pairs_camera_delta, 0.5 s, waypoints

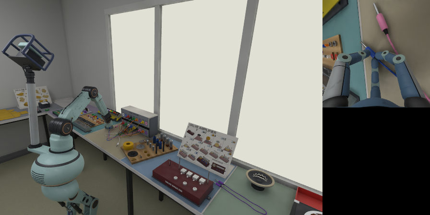R -579 228 1986, -11 56 82, 10 83 -55, 12, tips 0 -25 146, 9 1 143, -9 1 143. Base. Camera 857, 2 -95 -31

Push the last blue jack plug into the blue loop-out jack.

position x=+9 y=-30 z=-21 rotation rx=-1.7 ry=+4.7 rz=+1.0 grip=-12 thumb thumb_x=+0 thumb_y=+0 thumb_z=+0 index index_x=-12 index_y=-1 index_z=-6 middle middle_x=+13 middle_y=-1 middle_z=-6 | base forward=+0 left=+0 turn_left=+0.0
